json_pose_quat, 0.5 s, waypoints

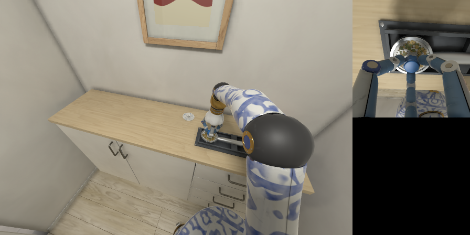R 487 250 62, 0 0 -100, -25 -97 0, 28, tips 0 -22 147, 19 12 147, -19 11 147. Base. Camera 11 192 596, 63 35 -69, 49 -87 0
{"arm": {"position": [0.487, 0.250, 0.062], "rotation": [0.001, -0.992, 0.126, 0.001], "gripper": 0.028, "thumb": [0.000, -0.022, 0.147], "index": [0.019, 0.012, 0.147], "middle": [-0.019, 0.011, 0.147]}, "base": [0.000, 0.000, 0.000]}

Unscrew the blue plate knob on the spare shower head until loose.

{"arm": {"position": [0.486, 0.250, 0.061], "rotation": [-0.001, -0.929, -0.369, 0.002], "gripper": 0.011, "thumb": [0.000, -0.014, 0.143], "index": [0.009, 0.004, 0.141], "middle": [-0.008, 0.005, 0.140]}}
